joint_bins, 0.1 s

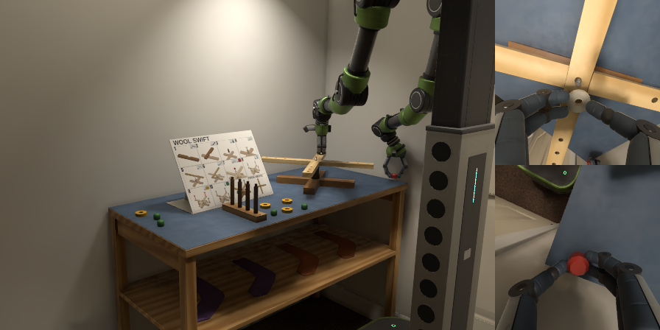R joints 24 7 64 -32 -95 -51, 381 -420 839, 0 0 -100, 86 51 0, 23, tips 0 -22 145, 12 19 147, -12 19 146. L joints -32 24 59 13 -44 160, 574 -108 948, 0 0 -100, 70 -72 0, 21, tips 0 19 129, 12 -19 130, -12 -18 131. Torso joints 838. Base. Camera -816 1487 1351, 75 -62 -21, -64 -77 0

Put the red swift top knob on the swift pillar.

128 128 128 128 128 128 18 128 128 128 128 128 128 128 128 128 129 129 127 129 128 127 12 128 128 128 128 128 128 128 128 128 128 128 128 128
